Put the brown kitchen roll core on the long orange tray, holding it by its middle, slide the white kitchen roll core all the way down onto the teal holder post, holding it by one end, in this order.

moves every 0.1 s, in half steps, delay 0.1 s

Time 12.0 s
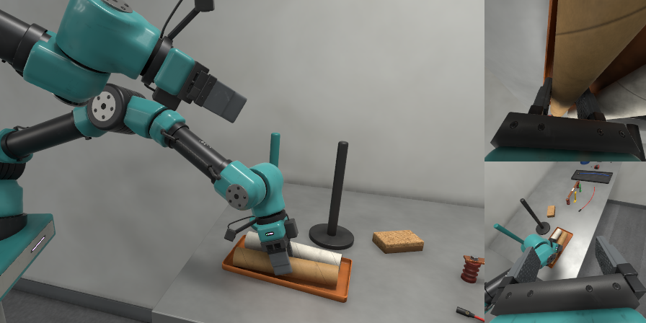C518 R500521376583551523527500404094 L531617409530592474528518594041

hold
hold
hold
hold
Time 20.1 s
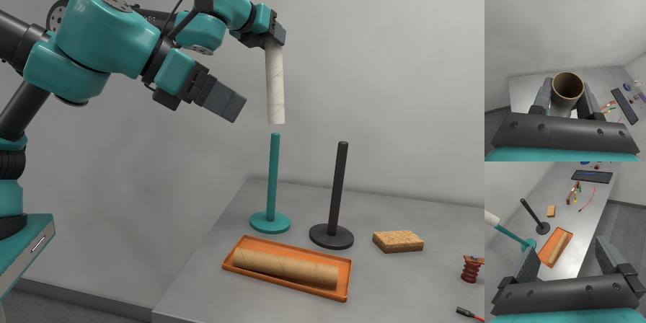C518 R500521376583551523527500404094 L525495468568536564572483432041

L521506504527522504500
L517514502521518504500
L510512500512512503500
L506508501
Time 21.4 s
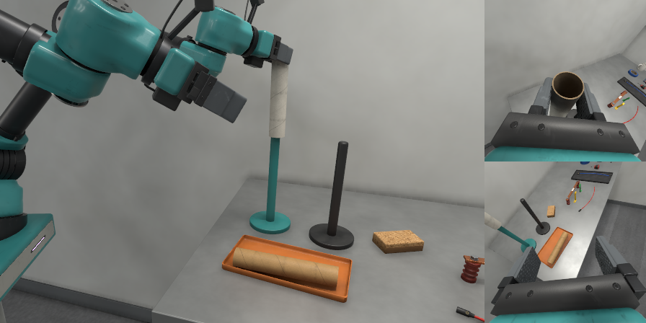C518 R500521376583551523527500404094 L529506469577527558560500420041

L501590502500500503500
L500598500
L500604500
L500604500
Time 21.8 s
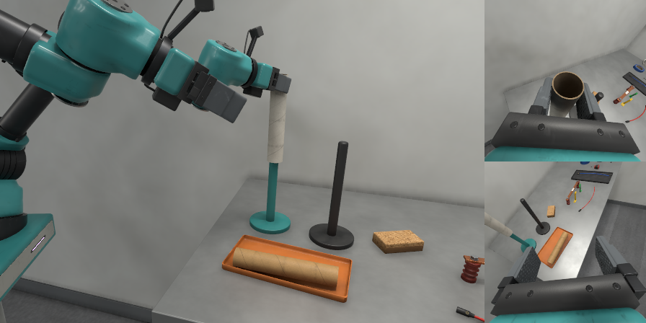C518 R500521376583551523527500404094 L530525469577528558560500420041

L502604499
L501604502
L500598500
L500590500
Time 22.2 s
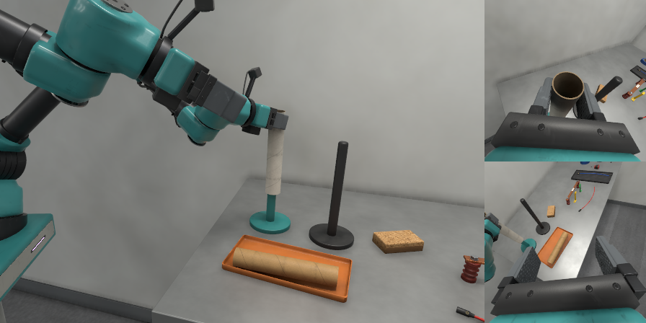C518 R500521376583551523527500404094 L530548469577527558560500420041

L500572500
L500552500
L500540500
L500530500
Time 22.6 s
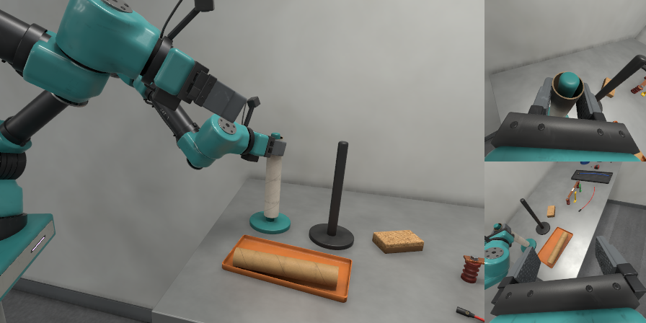C518 R500521376583551523527500404094 L530564469577528558560500420041

L500516500
hold
hold
L499504498500500500540
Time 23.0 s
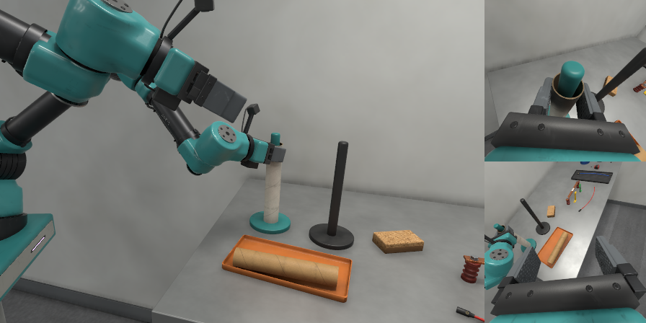C518 R500521376583551523527500404094 L530567469577527558560500420041

L499500498500500500540
L499496498500500500540
L495496497500500500539
L482494486
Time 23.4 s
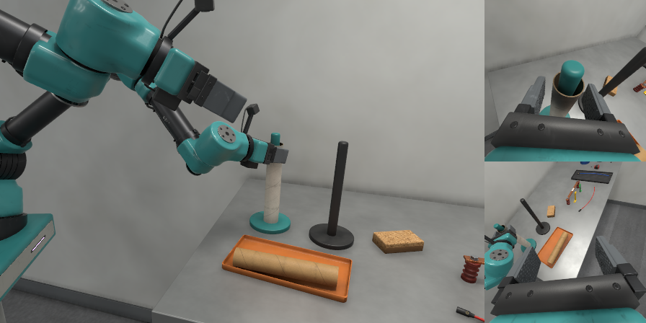C518 R500521376583551523527500404094 L529567469577527558560500420068

L467486475
L449478461
L434470453
L431462448
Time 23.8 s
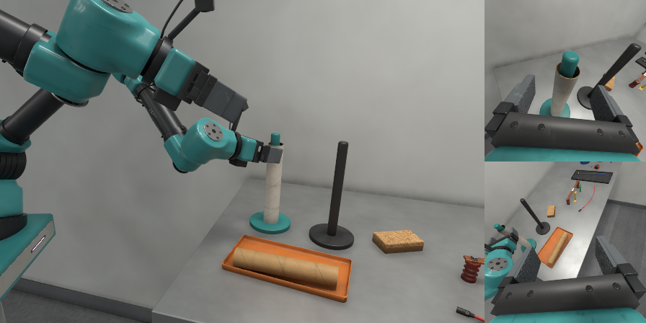C518 R500521376583551523527500404094 L520564462577527558560500420093

L433458451
L449462461
L466472473
L482484486
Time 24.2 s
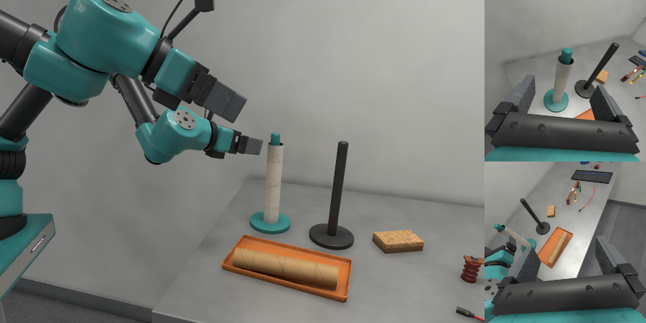C518 R500521376583551523527500404094 L507555453577527558560500420093

hold
hold
hold
hold
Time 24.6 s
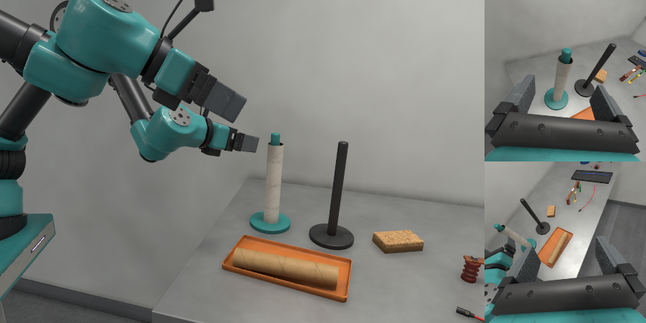C518 R500521376583551523527500404094 L506554452577527558560500420093

hold
hold
hold
hold
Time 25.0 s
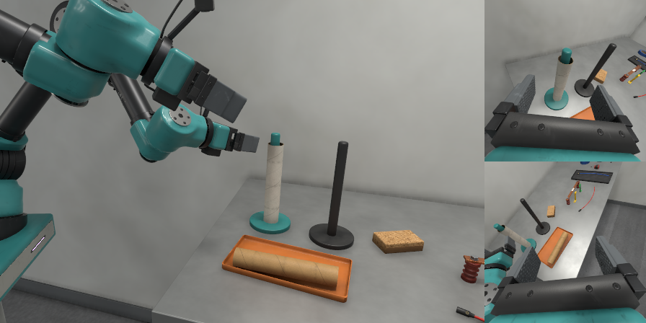C518 R500521376583551523527500404094 L506554452577527558560500420093

hold
hold
hold
hold
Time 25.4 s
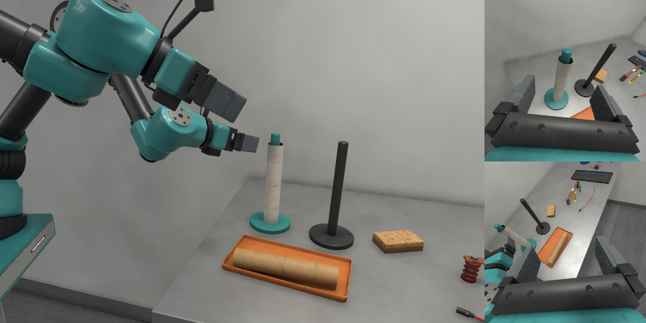C518 R500521376583551523527500404094 L506554452577527558560500420093

done
